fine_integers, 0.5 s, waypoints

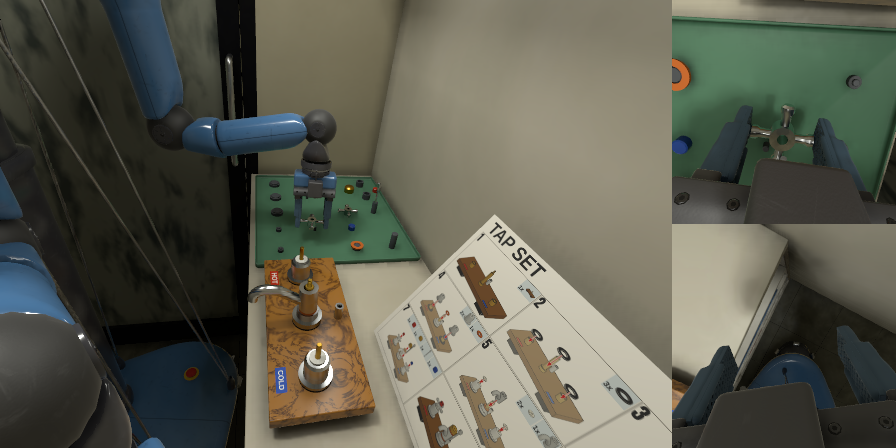R 344 -463 133, 18 -17 -97, -68 -73 0, 94. L 442 163 63, 1 -16 -99, -100 -4 0, 57. Base. Camera 433 -507 511, 8 83 -56, 99 -2 11
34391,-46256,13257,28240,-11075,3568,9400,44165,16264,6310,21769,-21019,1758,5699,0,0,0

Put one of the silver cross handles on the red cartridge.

34373,-46283,13249,28245,-11077,3568,9400,43303,6759,12222,22606,-20200,1731,4709,-12,6,0
